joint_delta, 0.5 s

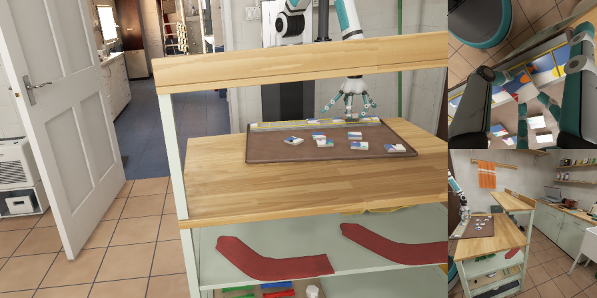R joints -27 37 118 0 24 19, 459 203 52, 0 0 -100, 99 13 0, 58, tips 0 -36 146, 110 -36 132, 21 31 146, -22 31 146, -110 -35 132. Torso joints 733. Base. Camera 1837 -216 496, -92 -8 -38, -5 99 -9

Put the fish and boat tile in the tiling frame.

R500505510500483590485t500514495i500500500m494490496r506490496l500500500 B500500500
